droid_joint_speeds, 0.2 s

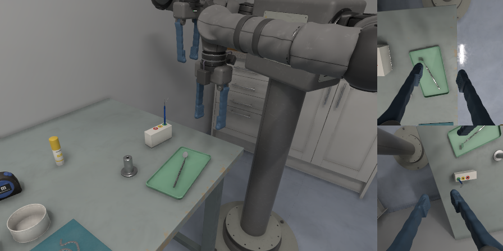R joints 102 36 -78 119 -117 128 -68, 400 -115 300, 0 0 -100, 95 30 0, 44. L joints 92 32 -89 115 -123 112 -122, 437 86 167, -1 0 -100, -20 98 1, 72. Camera 807 587 491, -45 -75 -49, -87 50 3

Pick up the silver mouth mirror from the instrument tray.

[-0.19, -0.04, 0.22, -0.01, -0.26, 0.29, 1.76, 0.71, -0.29, -0.33, -0.10, -0.42, -0.22, -0.18, 0.17, 0.42]
